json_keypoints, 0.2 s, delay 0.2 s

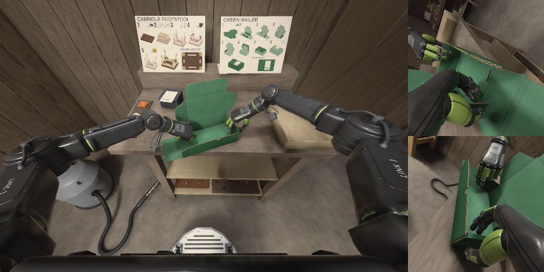R 570 -160 917, 1 4 -100, 1 100 4, 32, tips 15 23 124, 24 70 125, 6 70 125, -9 40 66, -22 40 60. L 540 85 889, 42 -1 -91, 4 100 0, 16, tips 15 -31 125, 24 -62 125, 6 -62 125, -10 -40 67, -22 -39 60. Base. Head 0 49. Camera 103 -1 1409, 66 0 -75, 0 -100 0
{"right": {"points": [569.0, -165.5, 1036.9, 570.3, -186.4, 915.9, 570.6, -134.5, 918.1], "thumb": [15.1, 22.9, 124.4], "index": [23.9, 70.0, 125.4], "middle": [6.1, 69.6, 125.2], "ring": [-9.5, 40.1, 65.8], "little": [-21.6, 39.5, 59.6]}, "left": {"points": [489.6, 86.4, 997.9, 540.4, 103.0, 888.9, 539.0, 66.8, 888.8], "thumb": [14.7, -31.0, 124.8], "index": [23.6, -62.4, 125.2], "middle": [5.9, -61.9, 124.8], "ring": [-10.1, -39.9, 66.5], "little": [-21.6, -38.8, 59.8]}, "base": [0.0, 0.0, 0.000], "head": [-0.002, 0.851]}

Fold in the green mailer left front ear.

{"right": {"points": [587.1, -154.7, 1035.7, 590.9, -172.5, 915.4, 583.9, -133.2, 916.0], "thumb": [15.1, 29.5, 123.9], "index": [23.4, 64.7, 125.8], "middle": [6.2, 64.5, 125.5], "ring": [-10.2, 39.6, 65.7], "little": [-21.4, 39.5, 59.7]}, "left": {"points": [489.7, 86.7, 997.6, 540.6, 103.3, 888.7, 539.2, 66.9, 888.6], "thumb": [14.7, -31.2, 124.8], "index": [23.8, -63.0, 125.7], "middle": [5.9, -62.0, 124.8], "ring": [-10.1, -39.9, 66.3], "little": [-21.1, -38.9, 59.1]}, "head": [0.000, 0.848]}
